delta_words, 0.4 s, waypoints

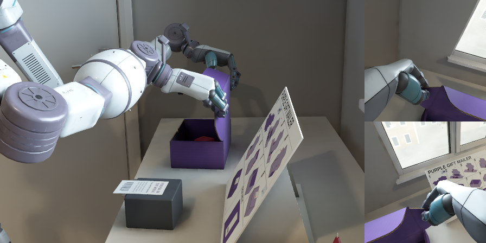R 82 347 1362, 47 70 53, 76 -1 -66, 0, tips 20 49 153, 30 66 154, 6 71 155. L 137 345 1666, 23 70 -68, -95 1 -31, 0, tips 21 -49 152, 30 -66 154, 5 -71 155. Base. Camera 543, -1 27 96, 100 4 0

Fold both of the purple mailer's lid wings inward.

R left 16 down 2 away 10 cw 14 tipright 1 open 1t502512496i500494498m501492497 L left 20 down 2 near 3 tipnear 1 ccw 17 tipright 1t502488496i500507498m500504498 B500500500
